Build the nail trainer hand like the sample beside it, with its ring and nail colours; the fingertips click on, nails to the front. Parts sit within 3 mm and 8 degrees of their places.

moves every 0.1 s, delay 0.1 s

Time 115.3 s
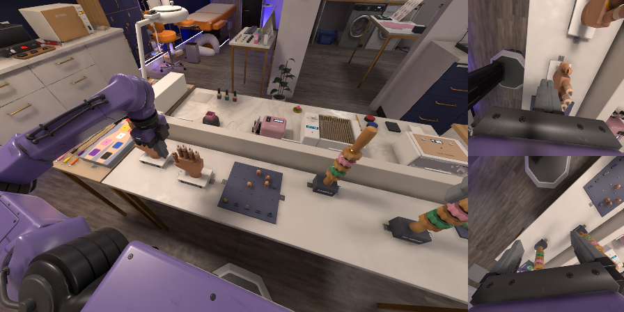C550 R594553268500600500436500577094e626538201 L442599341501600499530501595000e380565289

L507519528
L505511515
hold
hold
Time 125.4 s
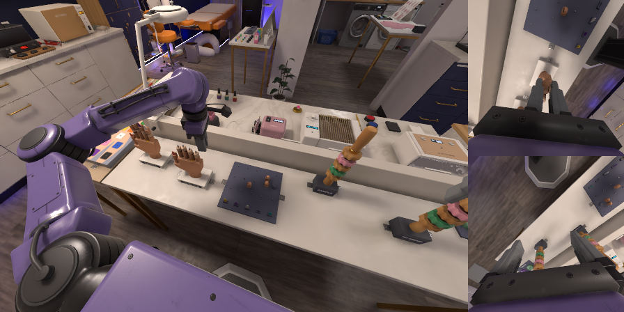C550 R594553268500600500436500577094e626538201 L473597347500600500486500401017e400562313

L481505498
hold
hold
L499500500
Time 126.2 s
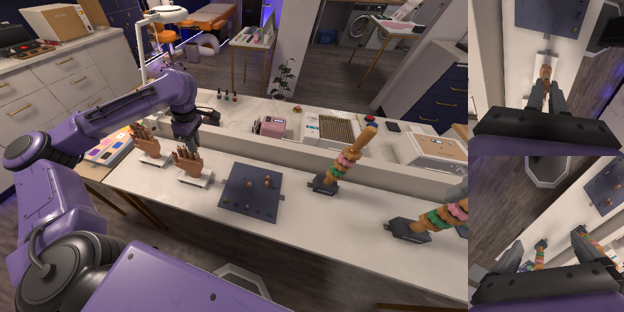C550 R594553268500600500436500577094e626538201 L467598346500600500470500405017e395564309

L501512500e500513501
L500511500e500510501
L500511500e500508501
L500512500e500507500
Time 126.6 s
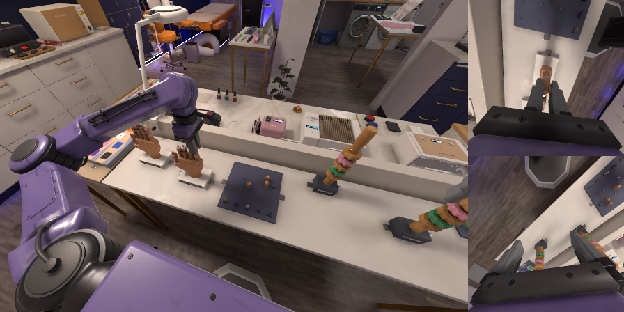C550 R594553268500600500436500577094e626538202 L467600347501600501470501404017e395567309

L500512500e500507499
L500513500e501508499
hold
hold
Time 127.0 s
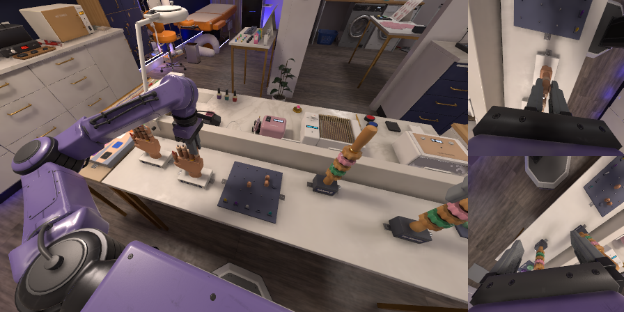C550 R594552268500600500436500577094e626538202 L467601347500600501470501404017e395568309

L499504500
L499499500
L499498500
hold
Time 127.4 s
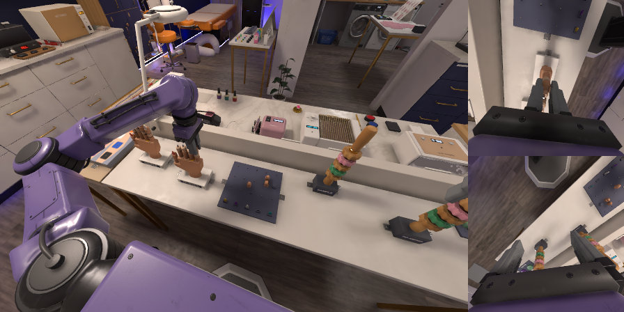C550 R594553268500600500436500577094e625538201 L467601346500600501470501405017e395568309

hold
hold
hold
L500500500
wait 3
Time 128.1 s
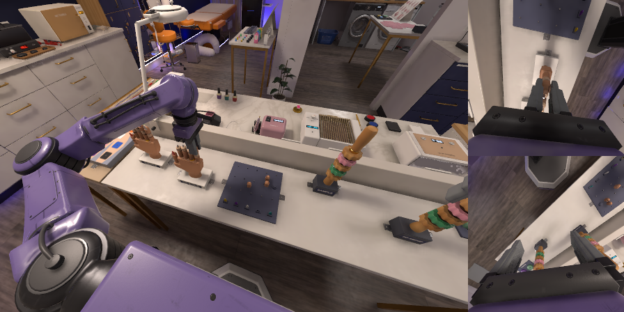C550 R594552268500600500436500577094e626538201 L467601346500600500470500405017e395568309

L500500500500500500510
hold
hold
hold
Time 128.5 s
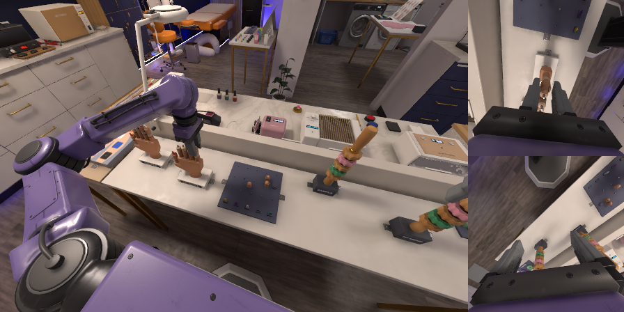C550 R594553268500600500436500577094e626538201 L467601346501600500470500405027e395568309

L500499499
L500488500
L500475499
L509470494
L520476485
L534494475
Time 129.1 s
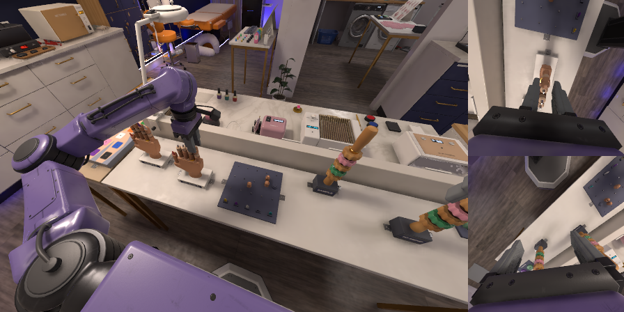C550 R594552268500600500436500577094e626538201 L468596346501600500470500404027e396566310

L545512467500500501486
L551527462e526509521
L552536461
L551542461
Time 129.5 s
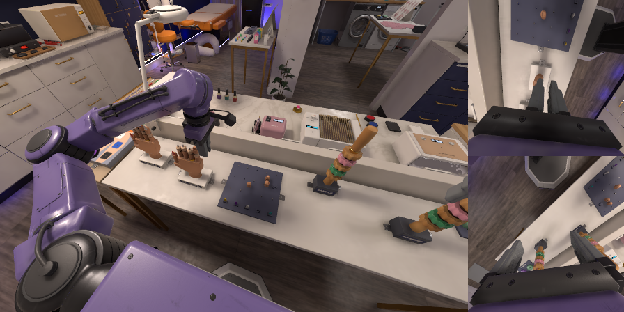C550 R594553268500600500436500577094e626538201 L480596337500600501470500405013e402564315

L550545462
L549548463
L547549464e541527517
L545553466e541534513
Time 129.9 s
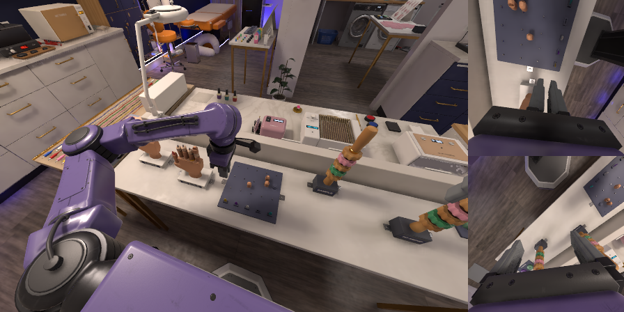C550 R594553268500600500436500577094e626538201 L496610325499600500470500404013e414570322

L542555468
L535554474
L526549480
L516536488
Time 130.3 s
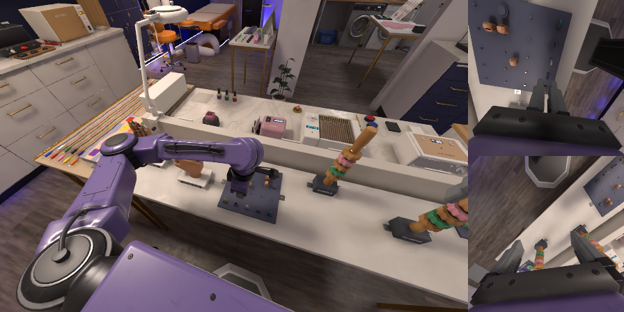C550 R594553268500600500436500577094e626538201 L509627315499600500470500405013e427580325

hold
L502509498500500499500
hold
hold
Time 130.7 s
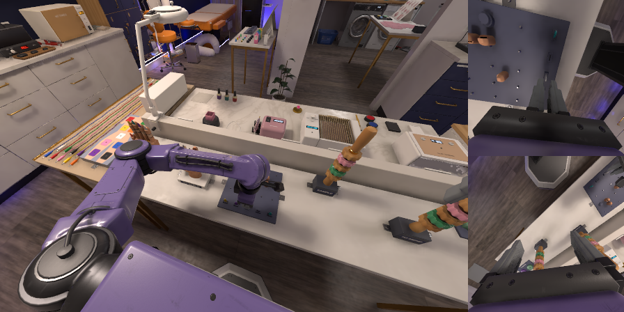C550 R594553268500600500436500577094e626538201 L513636312500600500470500405013e430586325

hold
L500505501
L500510501
L500514501e499510498
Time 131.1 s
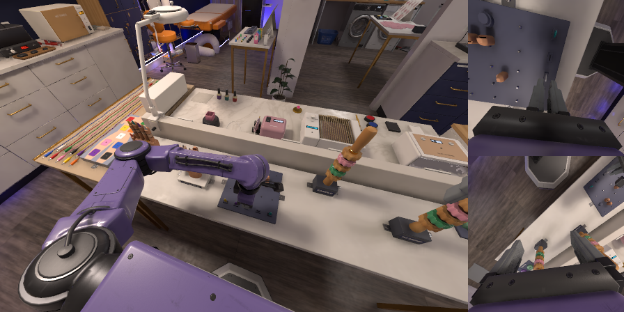C550 R594553268500600500436500577094e626538201 L513637312500600500470500405013e430586325

L500513500e499512497
L500510500e499510498
L500507500
hold
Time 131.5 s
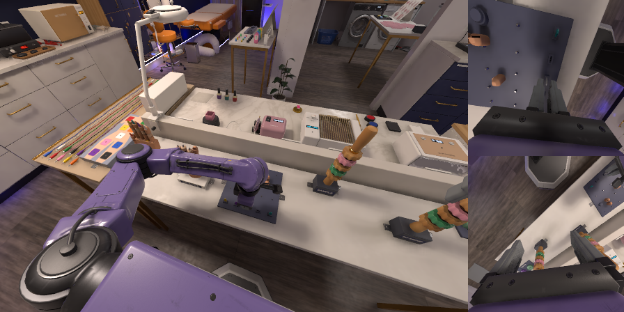C550 R594552268500600500436500577094e626538201 L513640312500600500470500405013e430589324

hold
hold
L500500500500500500487
hold
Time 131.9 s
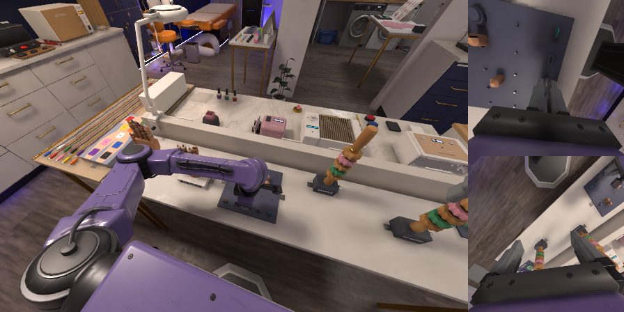C550 R594552268500600500436500577094e625538201 L513641312500600500470500405010e430589324

hold
hold
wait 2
L498487502
L494473504
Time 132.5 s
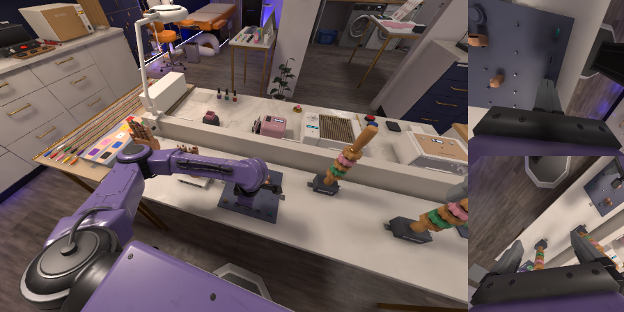C550 R594552268500600500436500577094e625538201 L513641312500600500470500405000e430589324

L484458511
L474449518e473470499
L465445524
L460444528
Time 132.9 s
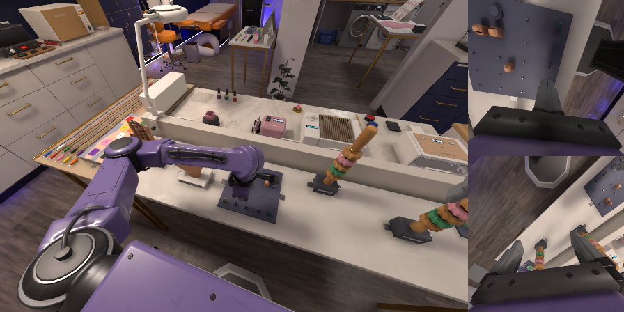C550 R594553268500600500436500577094e625538201 L508629316500600500470500405000e426582325

L457446530
L456447531
L455448531
L454449532e468479482
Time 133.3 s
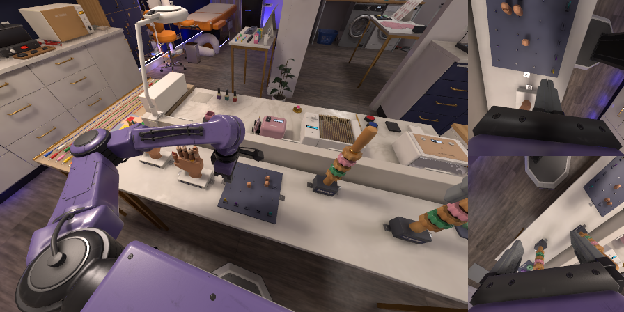C550 R594553268500600500436500577094e626538201 L495612325501600500470501405000e414573322

L453450533e470481481
L452452534
L450456536
L450462535
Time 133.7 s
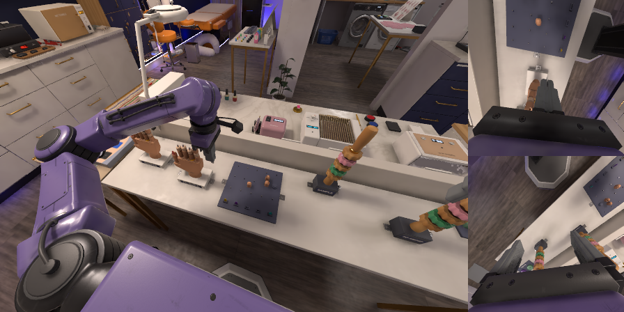C550 R594552268500600500436500577094e626538201 L480596336500600500470500405000e403565316

L457477530
L467491523
L480501514
hold
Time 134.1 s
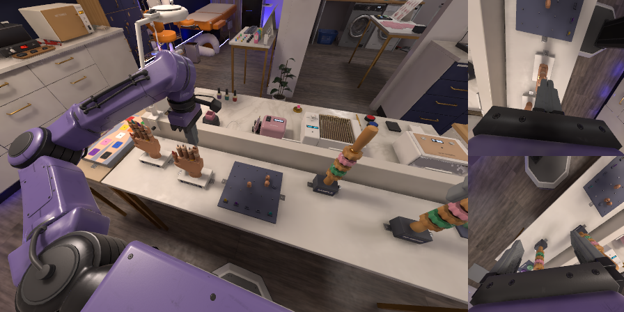C550 R594552268500600500436500577094e626538201 L468588345501600500470500405000e397562310

hold
hold
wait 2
L500501499
L500503499
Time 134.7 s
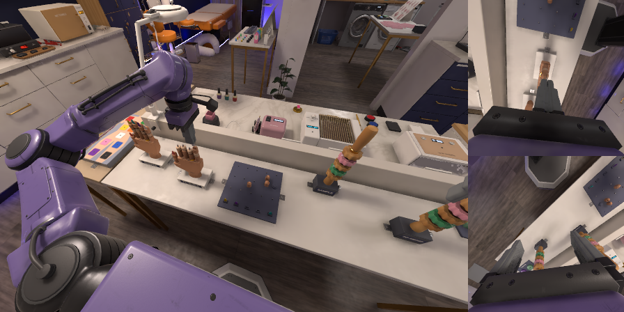C550 R594552268500600500436500577094e626538201 L466589346500600500470500405000e396563309

L500506498
L500507500
L500507501
L500507502
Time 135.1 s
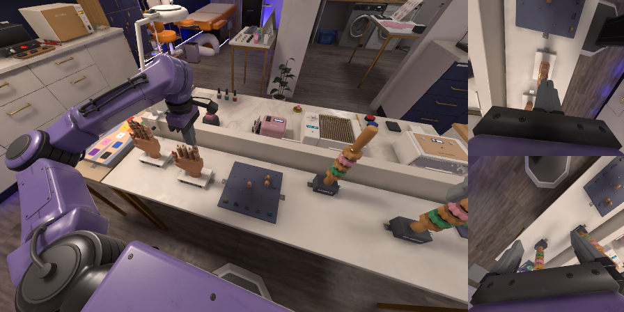C550 R594552268500600500436500577094e626538201 L466591346500600500470500405000e395563309

L500508501
L500508500
L500508500
L500507499
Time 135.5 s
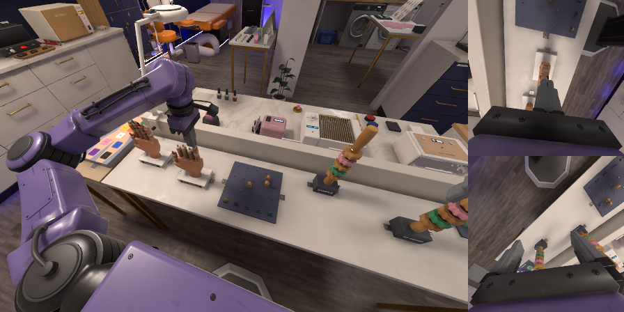C550 R594552268500600500436500577094e626538201 L466593346500600500470500405000e395564309

L500506499
hold
hold
hold
L500501500500501500513
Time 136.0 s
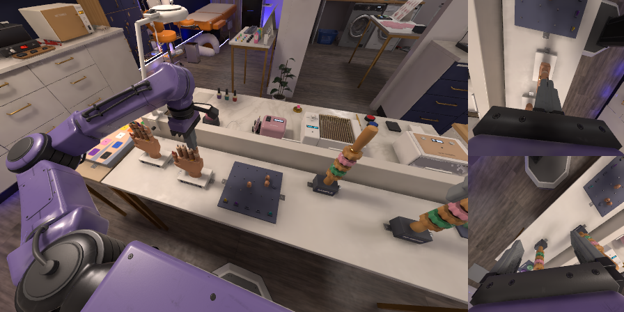C550 R594552268500600500436500577094e626538201 L466595346500600500470500405000e395565309

hold
hold
hold
L501496500
L502487499
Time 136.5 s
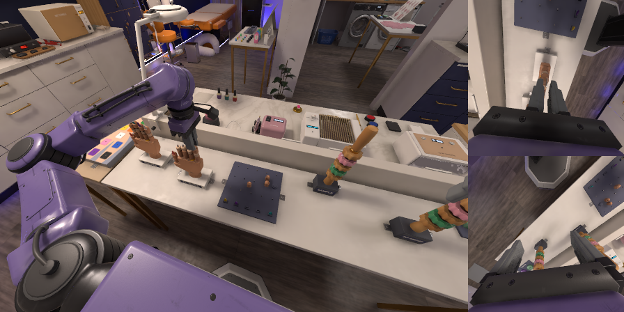C550 R594552268500600500436500577094e626538201 L466595346500600500469500405014e395565309

L509482498
L523487496500499500500e516494514
L538499493e525499521
L550516491499498500500e531507525
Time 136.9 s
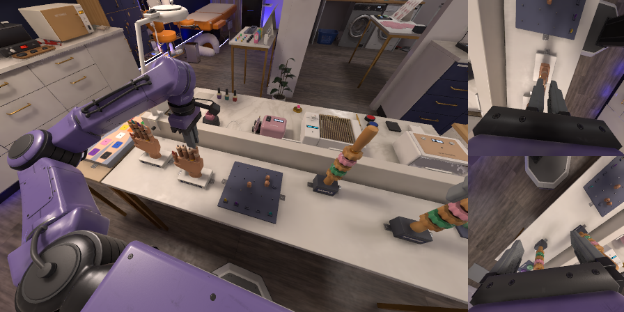C550 R594552268500600500436500577094e626538201 L468591345500600500470500405014e397563310

L556528490500498500514
L557537490500497500500
L556542490
L555545490500497499500
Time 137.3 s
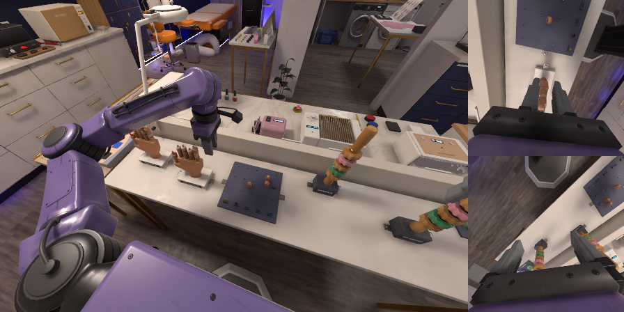C550 R594553268500600500436500577094e626538201 L484598342500600500472500404028e407566318

L553548490500497499500e540527517
L551550491500497499500
L549553491500497499500
L546555492
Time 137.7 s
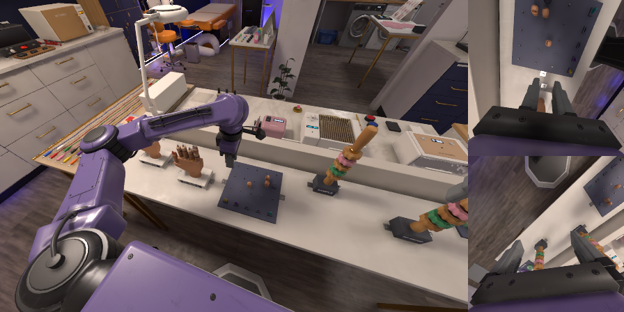C550 R594552268500600500436500577094e626538201 L501612339500600499475499403028e420573324

L541554492501498499500e535534503
L531550494501498499500
L521541496
L511527498
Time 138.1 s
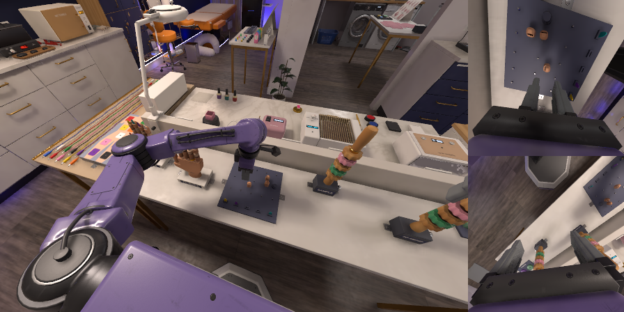C550 R594552268500600500436500577094e625538201 L515629337500600500477499403028e432582326

hold
hold
hold
hold
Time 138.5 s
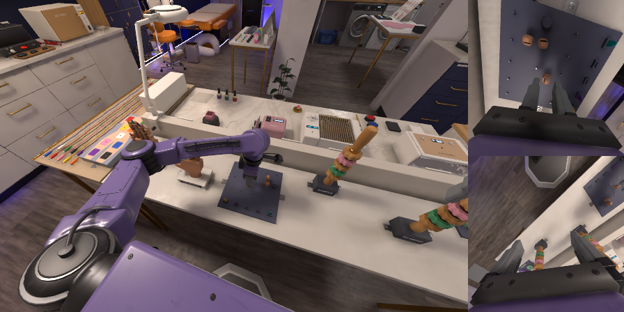C550 R594552268500600500436500577094e626538201 L517636336500600500478500402028e434586326

L499508500500501500500
L499516500500502500500
L499522500
L500522500
